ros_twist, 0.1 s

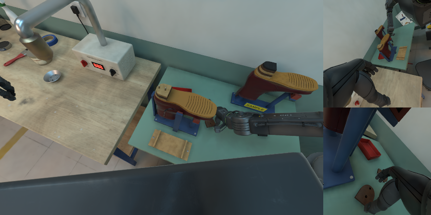R 368 -290 47, 2 0 -100, 99 11 2, 65, tips 12 1 105, 20 78 106, 5 78 105, -8 34 55, -18 33 50. L 304 361 411, 0 0 -100, -46 89 0, 66, tips 13 0 105, 18 -79 105, 3 -79 105, -10 -79 102, -23 -79 90. Base. Head -5 61. Camera 117 -6 662, 49 -5 -87, -10 -100 0

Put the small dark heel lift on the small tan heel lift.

right_twist: {linear: {x: -0.001, y: -0.005, z: -0.083}, angular: {x: 0.00, y: 0.00, z: 0.00}}
right_gripper: {position: 0.064}
right_thumb: {thumb_x: 0.000, thumb_y: 0.000, thumb_z: 0.000}
right_index: {index_x: 0.000, index_y: 0.000, index_z: 0.000}
right_middle: {middle_x: 0.000, middle_y: 0.000, middle_z: 0.000}
right_ring: {ring_x: 0.000, ring_y: 0.000, ring_z: 0.000}
right_little: {little_x: 0.000, little_y: 0.000, little_z: 0.000}
left_twist: {linear: {x: 0.000, y: 0.000, z: 0.000}, angular: {x: 0.00, y: 0.00, z: 0.00}}
left_gripper: {position: 0.067}
left_thumb: {thumb_x: 0.000, thumb_y: 0.000, thumb_z: 0.000}
left_index: {index_x: 0.000, index_y: 0.000, index_z: 0.000}
left_middle: {middle_x: 0.000, middle_y: 0.000, middle_z: 0.000}
left_ring: {ring_x: 0.000, ring_y: 0.000, ring_z: 0.000}
left_little: {little_x: 0.000, little_y: 0.000, little_z: 0.000}
cmd_vel: {linear: {x: 0.000, y: 0.000}, angular: {z: 0.00}}
head: {pan: 0.00, tilt: 0.00}
